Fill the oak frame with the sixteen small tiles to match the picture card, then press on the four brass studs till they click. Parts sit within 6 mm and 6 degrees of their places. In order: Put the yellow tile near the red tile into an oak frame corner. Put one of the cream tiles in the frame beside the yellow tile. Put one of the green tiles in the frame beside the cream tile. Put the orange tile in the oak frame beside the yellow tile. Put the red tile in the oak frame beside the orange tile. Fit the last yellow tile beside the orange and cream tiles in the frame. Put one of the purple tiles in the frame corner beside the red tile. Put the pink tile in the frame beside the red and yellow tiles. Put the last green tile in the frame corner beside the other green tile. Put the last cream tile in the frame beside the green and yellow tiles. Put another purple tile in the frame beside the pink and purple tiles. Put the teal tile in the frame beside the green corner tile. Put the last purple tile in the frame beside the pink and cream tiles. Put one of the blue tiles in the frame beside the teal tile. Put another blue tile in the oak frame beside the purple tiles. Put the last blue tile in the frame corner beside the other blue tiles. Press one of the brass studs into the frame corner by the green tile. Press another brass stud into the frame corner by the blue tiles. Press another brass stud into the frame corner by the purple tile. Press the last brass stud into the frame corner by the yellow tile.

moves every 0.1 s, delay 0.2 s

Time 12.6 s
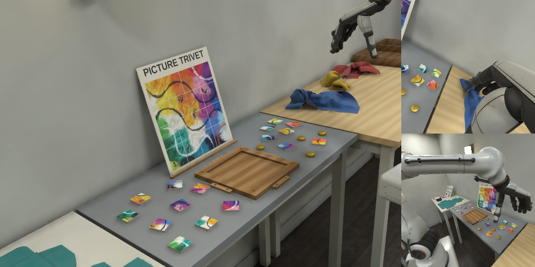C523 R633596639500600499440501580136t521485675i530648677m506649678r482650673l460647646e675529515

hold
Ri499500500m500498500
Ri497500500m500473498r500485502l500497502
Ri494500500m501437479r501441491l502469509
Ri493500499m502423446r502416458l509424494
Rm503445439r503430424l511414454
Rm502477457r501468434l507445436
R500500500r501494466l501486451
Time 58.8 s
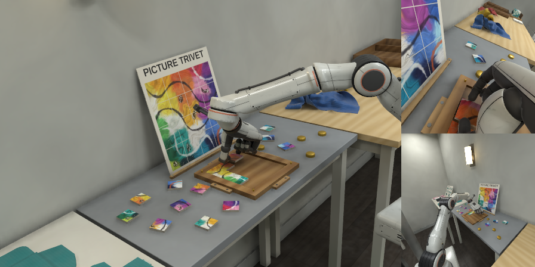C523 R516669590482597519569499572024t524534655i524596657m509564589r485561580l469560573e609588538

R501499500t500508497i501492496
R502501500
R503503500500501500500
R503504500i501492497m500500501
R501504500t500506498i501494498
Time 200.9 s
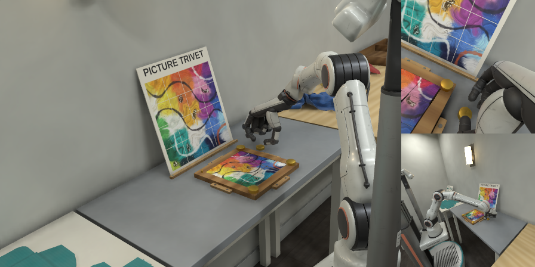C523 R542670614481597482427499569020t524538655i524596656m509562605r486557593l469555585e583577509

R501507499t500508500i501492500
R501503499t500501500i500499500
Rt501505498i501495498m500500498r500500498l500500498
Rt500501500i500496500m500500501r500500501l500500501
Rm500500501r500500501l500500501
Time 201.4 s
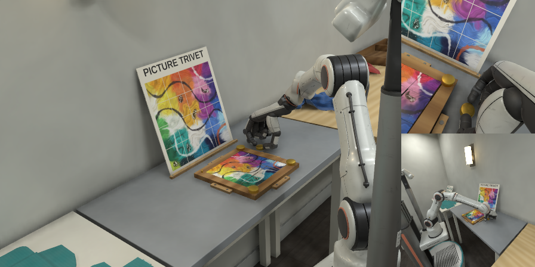C523 R542674615481597482427499569014t524542655i524592656m509562605r486557593l470555584e583578510

Rt500498500i500499500m500500501l500500501
Rt500504498i501495497m500501497r500500497l500500498
Rt501510496i502490495m500499495r500500496l501500496
Rt501509496i502491496m500500495r500500496l501501496
R500498499t501512496i502489496m500500495r500500496l501501496
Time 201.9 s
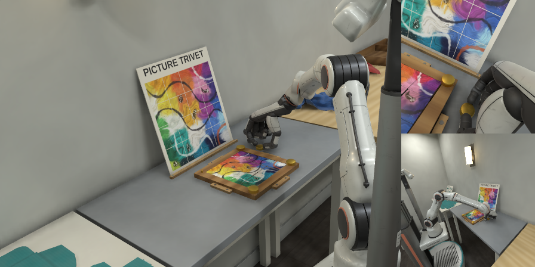C523 R542674615481597482427499569011t524543654i525589656m509562602r486557591l470555583e583578510

R499495498t502513495i502488495m500500495r500500496l501501496
R497490496m500500496r500500496
R490484490t503515494i502487494m500500496r499501496l500501497
R482480484i502486494m500500496r499501496l500501497
R472480476
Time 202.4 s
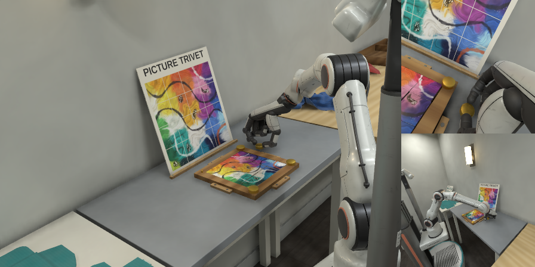C523 R541671613481597482427499569011t524543654i525588656m509561595r486557585l470557577e582576508

R466484471t502516494m500501497r500501497l500501497
R461486467
R460488466t503516494m500502498r500502498l500501498
R460492466
R460494466t504516493i503485493m500501498r499502498
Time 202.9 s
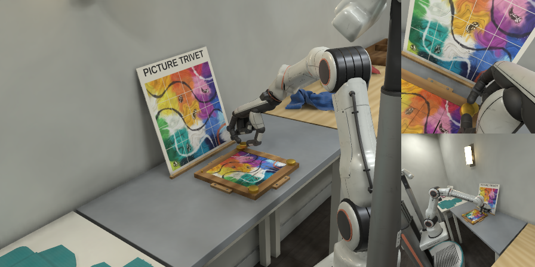C523 R520662596482597483427499569012t523543655i525588657m509563590r486559581l469559573e577569494

R460496465
R461498466
R461501467
R463503468
R469507472
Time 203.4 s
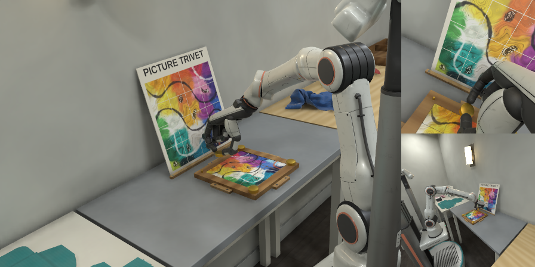C523 R499662580482597482427499569012t524543655i526588657m509564589r485560580l469559572e573565482

R475509478
R485510486
R493508493
hold
R500501500
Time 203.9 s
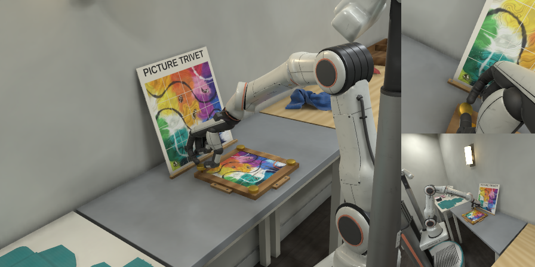C523 R488667570482597482427499569011t525544655i526588657m509564589r485560580l469559572e571564479

hold
hold
R502498501
R503498502
R503499502
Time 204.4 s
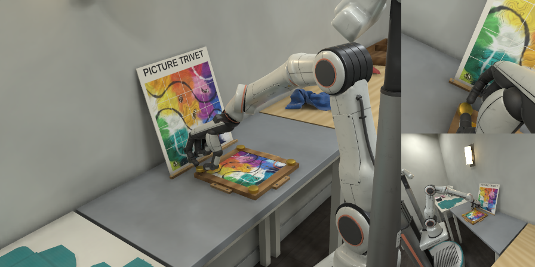C523 R488667570482597482427499569011t525543655i526588657m509564589r485560580l469559572e571565480

R502501500
R501502499
R501503499
R500503500
R500503500
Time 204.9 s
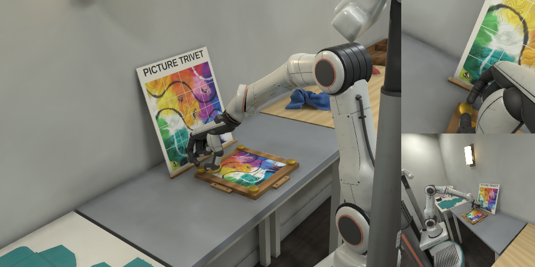C523 R488668571482597482427499569011t525543655i526588657m509564589r485560580l469559572e571565480

R500502499
R501500499
hold
hold
hold
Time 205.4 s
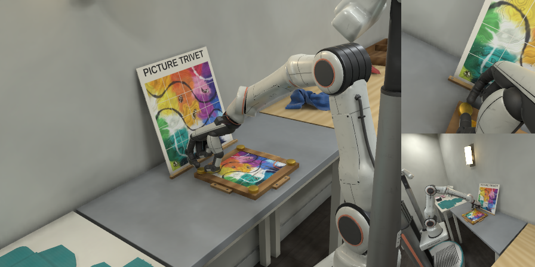C523 R488669571482597482427499569011t525543655i526588657m509564589r485560580l469559572e571565481

hold
R500500500
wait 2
R501504499
R501508499
R501511499
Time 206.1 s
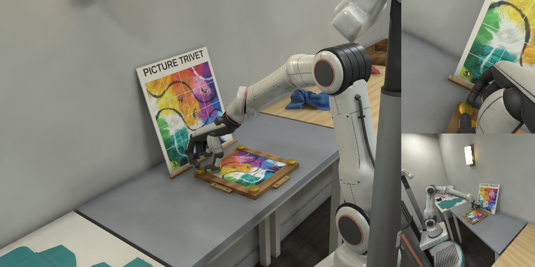C523 R488669571482597482427499569011t525543655i526588657m509564589r485560580l469559572e571565481

R501514499
hold
hold
R501505499
R501499499
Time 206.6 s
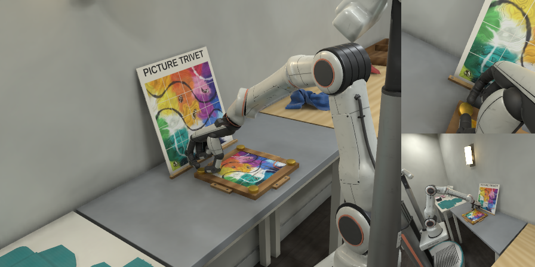C523 R488670571481597483427498569012t525542654i526587655m509564589r485560580l469559572e571565481

R501498499499500500500
R501498499
hold
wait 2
R501499499t501513495i501489495
R501500499t500504499i500496499
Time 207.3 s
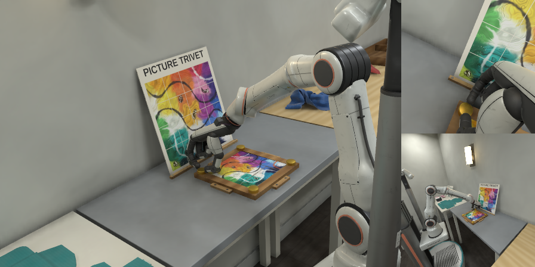C523 R488670571482597482427499569011t525543655i526587656m509564589r485560580l469559572e571565481

Rt500499500i500501500
R501498500i501500500
R501495499t500498500i500501500
R501490498t500498500i500502500
R500481494t500495500i500505499m500500501r500500501l500500501
R500473489t499490501i498511500m500499507r501497504l500500504
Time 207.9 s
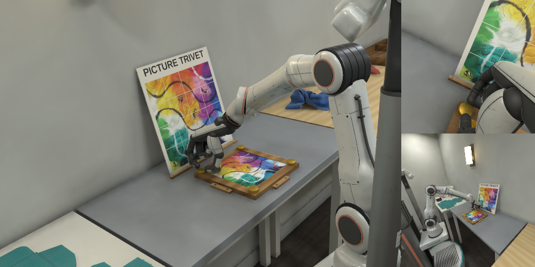C523 R488669571482597482427499569013t524542655i525589657m509564589r485560580l469559572e571565480

R500468481t499490501i498511501m500497510r500497509l500499505
R500465474t499494500i498508501m500498511r500499506l501497508
R500465469m500500508r500499504
R500468466m500501506r500500503l501499503
R500474470l501500502
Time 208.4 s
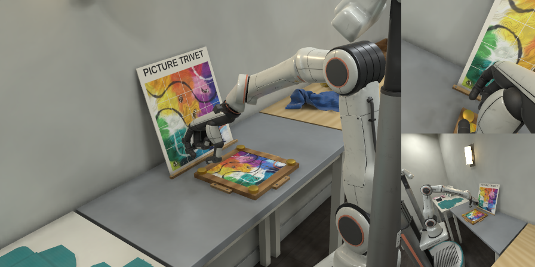C523 R488654562481597482428498569029t523531656i523601657m509561600r486558587l469557580e578562467

R500480475m500500502r500500503l501500502
R500487483m500500501r500500503
R500493489r500500503l500499502
R501497495
R501499499r500500502
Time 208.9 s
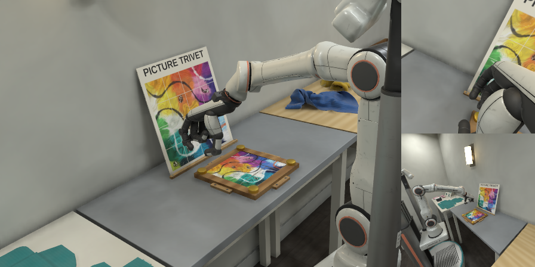C523 R487642549481597483428498569029t523531656i523602657m509562605r486557592l470556583e584561457

Rr500500501l501500500
Rl501500500
hold
hold
hold
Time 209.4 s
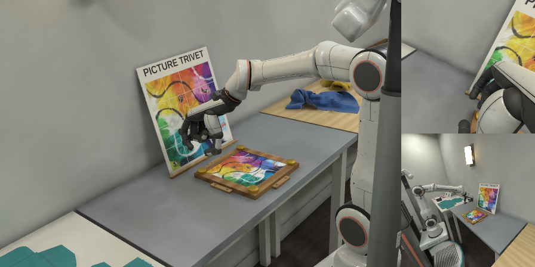C523 R487642548482597482427499569029t523531656i523602657m509562605r486557594l470555584e584561457

hold
hold
hold
hold
hold
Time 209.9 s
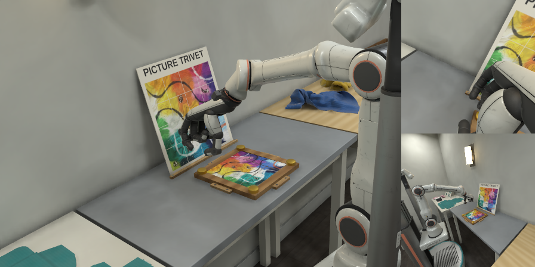C523 R487642548482597482427499569029t523531656i523602657m509562605r486557594l470555585e583561457

hold
hold
hold
hold
hold
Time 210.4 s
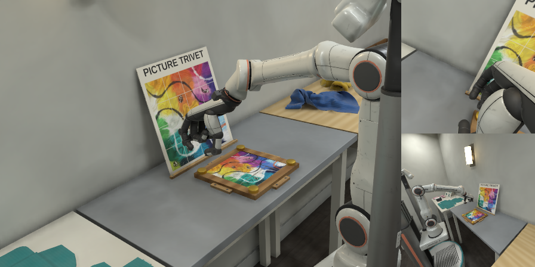C523 R487642548482597482427499569029t523531656i523602657m509562605r486557594l470555585e583561457

done
